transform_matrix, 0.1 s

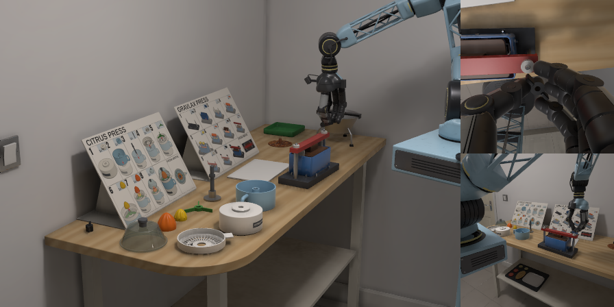R 654 -113 203, -1 -7 -100, 14 -99 6, 18, tips 0 -21 176, 30 3 177, 0 20 178, -30 7 177. Base. Camera -858 1964 813, 67 -68 -28, -71 -70 0
matrix: 0.990 0.143 -0.007 0.654 0.142 -0.988 -0.066 -0.113 -0.016 0.064 -0.998 0.203; gripper: 0.018; thumb: 0.000 -0.021 0.176; index: 0.030 0.003 0.177; middle: 0.000 0.020 0.178; ring: -0.030 0.007 0.177
base: 0.000 0.000 0.000

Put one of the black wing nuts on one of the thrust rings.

matrix: 0.990 0.142 0.012 0.663 0.142 -0.986 -0.084 -0.100 -0.001 0.085 -0.996 0.195; gripper: 0.002; thumb: 0.000 -0.019 0.175; middle: 0.000 0.014 0.176; ring: -0.030 0.008 0.178
